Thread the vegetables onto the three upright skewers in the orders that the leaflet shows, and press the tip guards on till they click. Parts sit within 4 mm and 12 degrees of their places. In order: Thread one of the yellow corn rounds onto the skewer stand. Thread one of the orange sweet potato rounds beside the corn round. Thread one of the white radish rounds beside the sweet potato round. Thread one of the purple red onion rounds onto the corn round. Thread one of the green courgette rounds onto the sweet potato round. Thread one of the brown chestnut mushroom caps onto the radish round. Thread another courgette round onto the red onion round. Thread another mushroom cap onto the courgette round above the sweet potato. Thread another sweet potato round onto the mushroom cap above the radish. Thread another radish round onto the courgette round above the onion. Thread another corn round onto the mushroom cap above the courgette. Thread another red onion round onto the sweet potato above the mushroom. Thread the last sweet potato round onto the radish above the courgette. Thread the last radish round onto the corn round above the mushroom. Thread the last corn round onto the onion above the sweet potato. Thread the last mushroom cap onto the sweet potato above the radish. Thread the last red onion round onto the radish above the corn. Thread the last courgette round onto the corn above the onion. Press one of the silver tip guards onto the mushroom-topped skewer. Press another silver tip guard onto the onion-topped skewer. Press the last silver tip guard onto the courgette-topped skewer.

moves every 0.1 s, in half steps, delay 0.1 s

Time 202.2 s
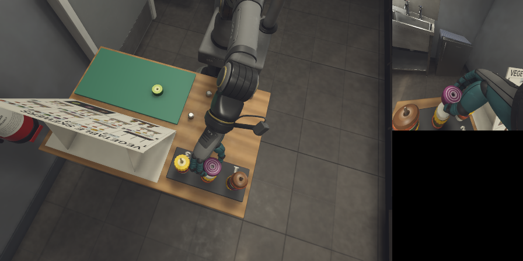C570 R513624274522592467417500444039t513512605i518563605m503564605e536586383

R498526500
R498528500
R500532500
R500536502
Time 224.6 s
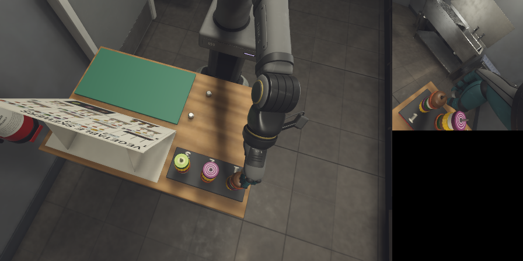C570 R535622270500600500480500402014t513524604i518550606m504551605e538571374

R495496486
R495498490
Rt501516495m500495498
hold
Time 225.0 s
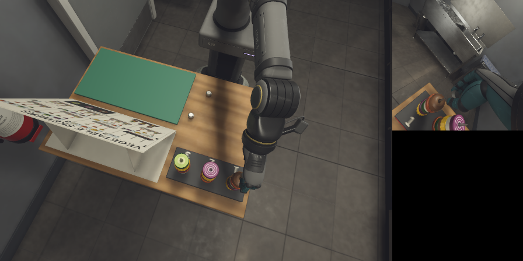C570 R534622267500600500480500402014t513524604i518550606m504551605e538575372

hold
R500508500t502519494i499486495m500494498
R502518500t503525490i499482492m500492497
R502528500t503526490
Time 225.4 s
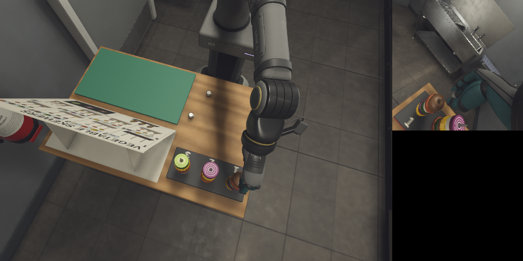C570 R534622267500600500480500402014t513524604i518550606m503551605e538575372

R500528500t503527489i499481491m501491496
R500526500i499481492
R500524502i498482492
R500520500
